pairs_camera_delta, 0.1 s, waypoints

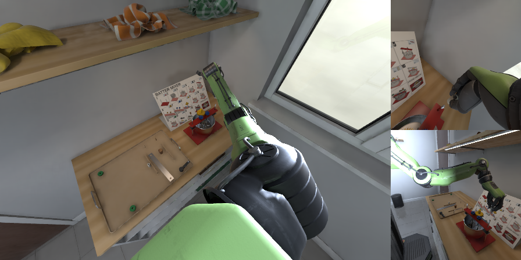R 134 -230 835, 0 61 79, 67 -59 46, 7, tips 15 33 124, 24 55 125, 7 55 125, -10 43 55. Base. Head -41 53. Camera 800, 0 -61 -80

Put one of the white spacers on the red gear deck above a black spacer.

position x=+2 y=+20 z=+23 rotation rx=+0.1 ry=+0.1 rz=+0.1 grip=-7 thumb thumb_x=+2 thumb_y=+12 thumb_z=-4 index index_x=-2 index_y=-7 index_z=-3 middle middle_x=+0 middle_y=-5 middle_z=-2 ring ring_x=+0 ring_y=-1 ring_z=+1 | base forward=+0 left=+0 turn_left=-0.1 | head pan=+0.9 tilt=+0.1
